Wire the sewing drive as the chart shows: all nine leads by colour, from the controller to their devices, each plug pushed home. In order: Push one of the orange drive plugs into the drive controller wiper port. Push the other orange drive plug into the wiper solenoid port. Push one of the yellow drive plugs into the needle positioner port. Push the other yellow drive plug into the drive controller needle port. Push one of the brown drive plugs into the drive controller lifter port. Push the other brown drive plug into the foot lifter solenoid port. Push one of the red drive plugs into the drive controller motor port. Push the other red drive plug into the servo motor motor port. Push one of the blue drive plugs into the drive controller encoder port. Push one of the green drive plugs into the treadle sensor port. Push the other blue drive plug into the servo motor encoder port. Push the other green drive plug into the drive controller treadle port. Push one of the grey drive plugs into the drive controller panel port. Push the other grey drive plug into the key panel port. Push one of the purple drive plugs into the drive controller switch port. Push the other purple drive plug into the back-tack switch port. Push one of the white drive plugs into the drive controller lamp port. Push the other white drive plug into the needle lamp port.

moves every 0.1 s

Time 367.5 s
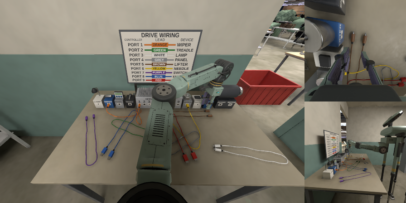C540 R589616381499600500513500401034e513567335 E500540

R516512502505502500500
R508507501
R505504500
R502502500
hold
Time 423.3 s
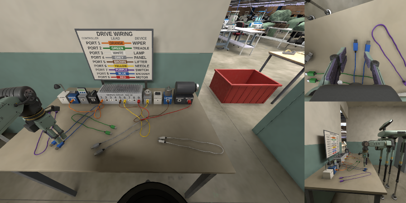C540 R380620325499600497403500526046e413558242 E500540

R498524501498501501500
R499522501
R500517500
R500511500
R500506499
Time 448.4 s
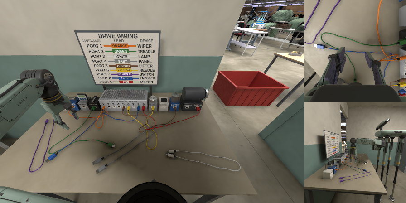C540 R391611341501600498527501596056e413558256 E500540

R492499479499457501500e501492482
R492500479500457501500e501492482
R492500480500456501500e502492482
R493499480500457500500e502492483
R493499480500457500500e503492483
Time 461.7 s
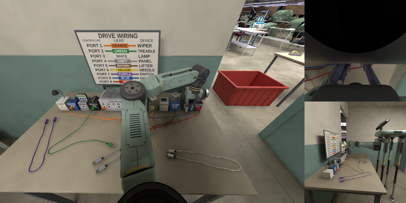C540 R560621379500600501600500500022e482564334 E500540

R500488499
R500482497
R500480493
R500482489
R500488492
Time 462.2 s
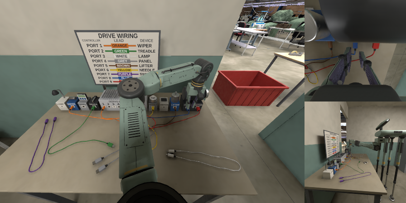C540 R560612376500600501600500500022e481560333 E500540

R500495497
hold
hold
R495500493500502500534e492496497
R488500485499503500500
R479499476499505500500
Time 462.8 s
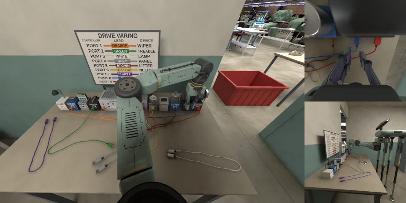C540 R558611373500600501600500498026e477558332 E500540

R472499468498508500500
R465499462498511500500e457498483
R460499461498514500500
R454499467498520500500
R451499474498526500500
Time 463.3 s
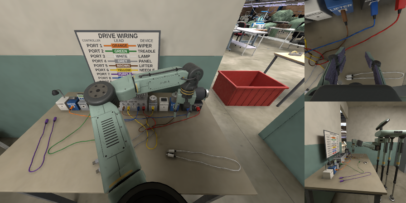C540 R539611354500600499597500475056e455559322 E500540

R448500480498530500500e454511471
R448500483499531500500e457513469
R449500485499531500500e459512466
R447500485499531500500e461500459
R448499485499531500500e465498457
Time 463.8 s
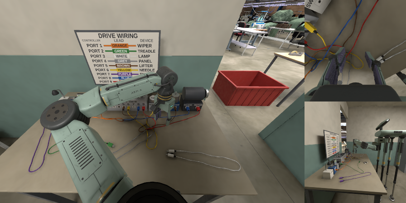C540 R514611346500600498572499431056e432564304 E500540

R448499485499531500500e467498454
R449500485499531500500e471501454
R449500485500531500500e476497452
R448499485500532500500e478499450
R449499485500531500500e483496450
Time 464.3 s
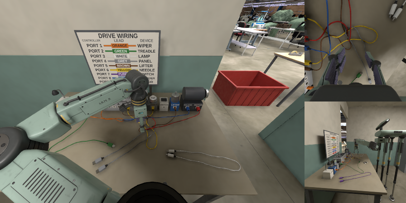C540 R483610337500600498517498401056e417564278 E500540

R449500485499531500500e486497451
R449500485499531500500e490496452
R449501484500530500500e493499453
R450504484500528500500e494508457
R455510485500522500500e496510463
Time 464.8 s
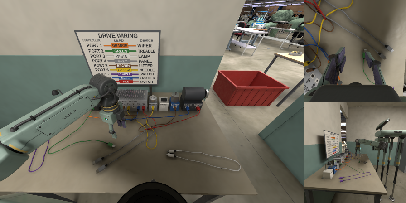C540 R456611328500600498463499407056e411564252 E500540

R463515487500514500500e500500468
R473515490500508501500e501497476
R483511493e500503485
R491508496e500504493
R495505498
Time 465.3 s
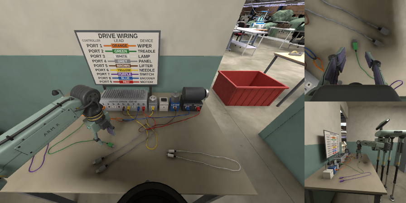C540 R443617323500600498450499413056e411566240 E500540

hold
hold
hold
R500505499499496499474
R499511499499493498500
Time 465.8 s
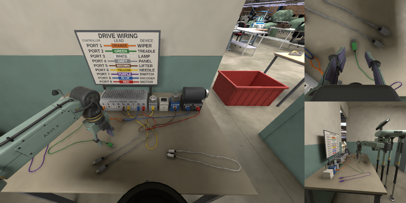C540 R442619323501600497454498411053e411567240 E500540

R498518500499491498500
R498523500500491498500
R499521500500494499500
R500517499e500504499
R500510500e500500499
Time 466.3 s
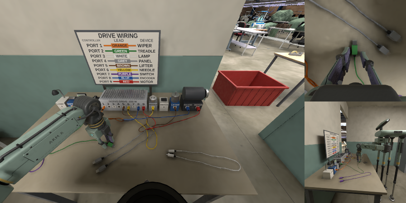C540 R442629323503600497463498407030e410572239 E500540

R500505499e500502499
R500502500
hold
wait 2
R500500500500500500470
hold
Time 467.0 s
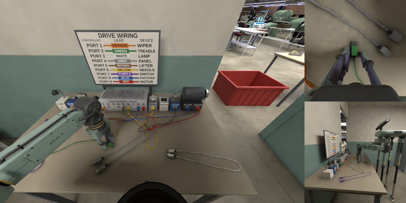C540 R442630323503600497463498407029e410572239 E500540

hold
hold
hold
hold
hold
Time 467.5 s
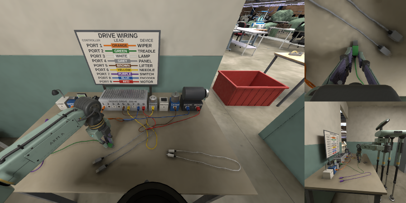C540 R442630323503600497463498407015e410572239 E500540

hold
hold
hold
hold
hold
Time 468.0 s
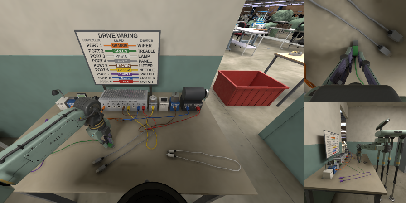C540 R442630323503600497463498407015e410572239 E500540

R500491500501500501500
R499481501501499502500
R497468506501496502500
R495461512501491502500e503476510
R493465521501480501500e503475516
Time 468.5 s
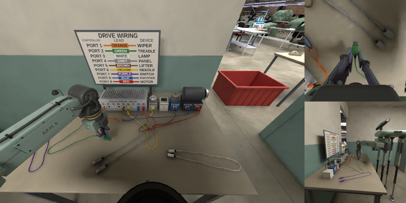C540 R440616326500600499472499404015e411566241 E500540

R490475528500469500500e503479523
R488487531500461499500e504482526
R489496530500459500500e504486523
R489500529501459500500e504490521
R489502529501459500500e504492522
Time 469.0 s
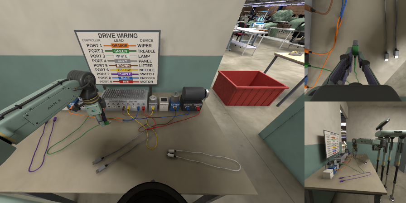C540 R434611342502600500543499410015e413557254 E500540

R489502528501459500500e504494521
R489502529501458500500e505493521
R489502529502457500500e505494521
R489502530502458500500e506494522
R489504532502459501500e507496525
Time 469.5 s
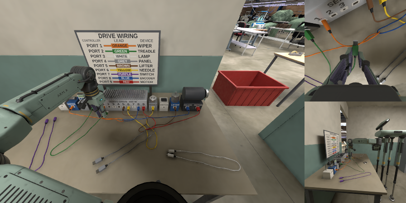C540 R428612358502600502594499465015e416554266 E500540

R490509532501462501500e507501527
R493517530501472500500e506506527
R496522526501486500500
R499519520501495501500
R501513514
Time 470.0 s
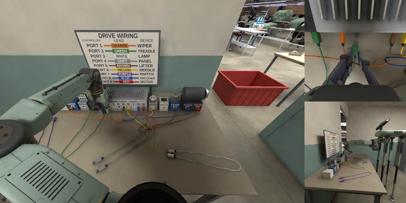C540 R426621372500600503600500499015e419557279 E500540

R501507508
R500503504
hold
hold
R500500500
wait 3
R500500501
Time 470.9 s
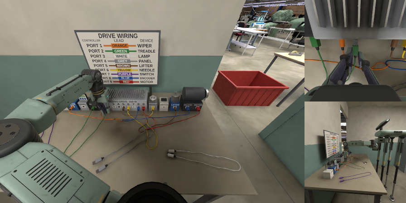C540 R426622373500600504600500499015e419558281 E500540

R500499502500498499500
R500499504
R500499505500499500500
R500500506
R500500506
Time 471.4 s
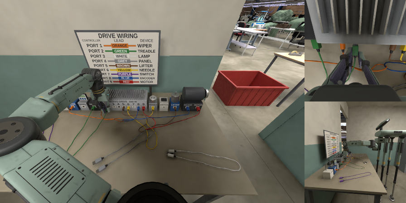C540 R426622375500600504600500501015e420559283 E500540

R500500506
R500500505
R500500505
R500500507
R500500508
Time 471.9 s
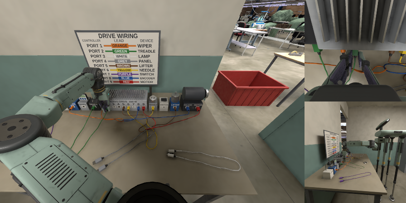C540 R426622378500600503600500501015e421560286 E500540

R500500508
R500500510e503499504
R500501511e504497506
R500501513e504498506
R501501512e503502506
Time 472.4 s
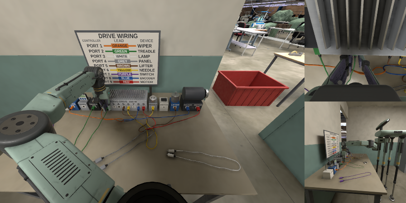C540 R425622380500600501600500501015e423559289 E500540

R501501514
R500500516
R500502500500500500500
R500501498501500500500
hold
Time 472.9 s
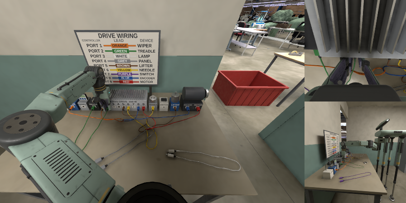C540 R426622380500600500600500502015e423560289 E500540

R500501499
hold
hold
R500501499499500500510
R500501499499500500507
hold
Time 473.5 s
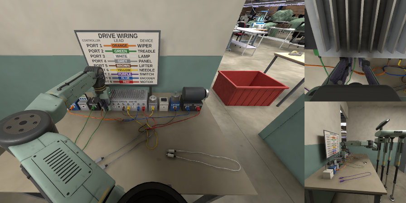C540 R426622380500600500600500502018e423560290 E500540

R500500500
hold
hold
R500499500
R500496500
R500491500
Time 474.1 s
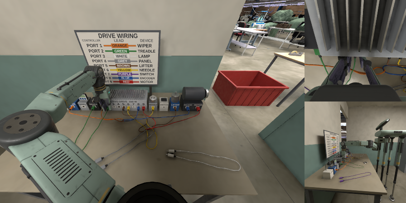C540 R426621380500600500600500501022e423560290 E500540

R500485498
R500481495e501488494
R500479491e499487489
R500484490e498490490
R500492494
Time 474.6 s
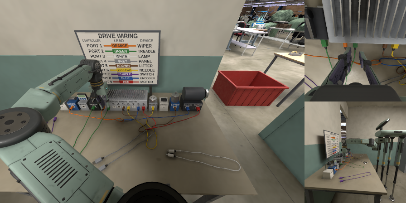C540 R426612377500600500600500501022e423555287 E500540

hold
hold
R500500492500498500534
R501499480499495500500
R502497467499491500500e490491469
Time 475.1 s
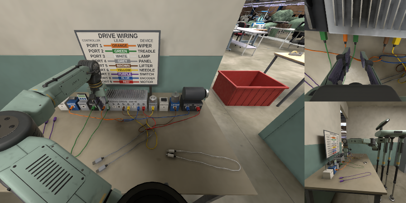C540 R426612371500600499600500506032e421554283 E500540

R504497456499487500500e489488461
R506497450498477500500e487496456
R507497451498468500500e489498457
R507499457499461500500e491503462
R507499463499458500500e494502467
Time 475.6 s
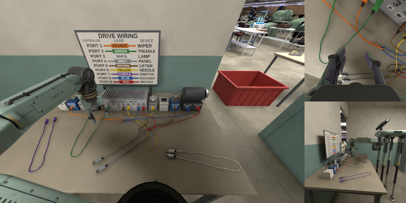C540 R429611347499600499583501556056e416551260 E500540

R507499468499457500500
R507499469499457500500e497502472
R507499468499457500500e498502471
R507500468499456500500e501497470
R507499468499456501500e501500471
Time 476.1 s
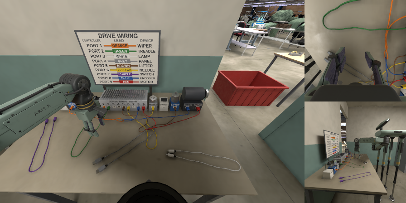C540 R433610330500600498517502599056e415550244 E500540

R507499468500456501500e503499470
R507501468500457501500e504499469
R508503466499459500500e503506468
R507509465499467500500e504508467
R506514467500476500500
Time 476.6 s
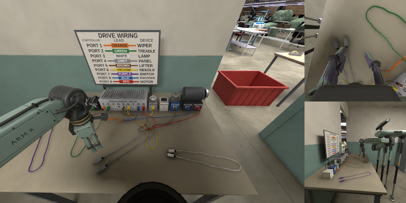C540 R437612313500600498453502588056e417552227 E500540

R505514474500486500500
R503511482499494500500
R502508490
R501505495
hold
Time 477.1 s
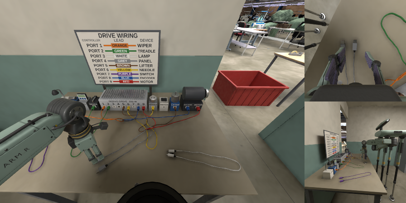C540 R438617304500600498441502581056e419553218 E500540

R500501499
hold
hold
hold
R501505500500501501474
R503511500500503501500
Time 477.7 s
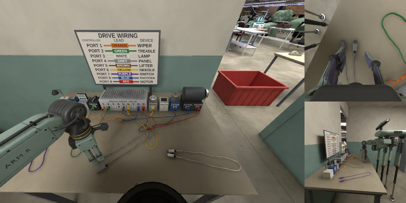C540 R439619304499600497442502582052e419554218 E500540

R504518500499504501500
R503523499499503502500
R502522499e497505504
R501516500500501501500e498503502
R500510500500501500500
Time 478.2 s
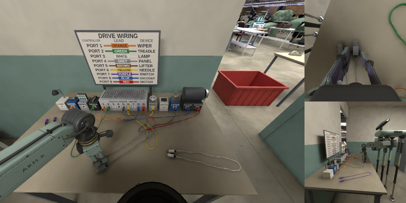C540 R440629304497600496446502584030e417557220 E500540

R500506500
R500502500
hold
hold
R500500500500500500470
hold
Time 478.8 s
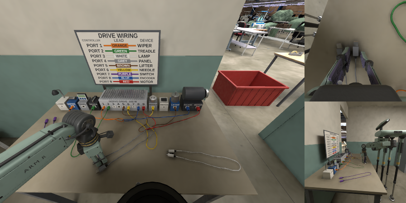C540 R440630304497600496446502584029e417558220 E500540

hold
hold
hold
hold
hold
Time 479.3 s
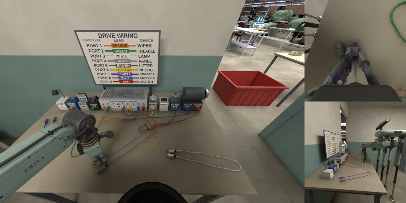C540 R440630304497600496446502584015e417558220 E500540

hold
hold
hold
R500491501501500499500
R500481502502501498500
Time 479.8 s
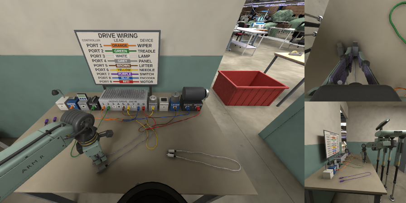C540 R440628304498600497446501584015e417557219 E500540

R500470508502504498500
R501463516501509498500
R501465527501519499500e496489526
R501474535500530500500e492494538
R502487538500536501500e491501543
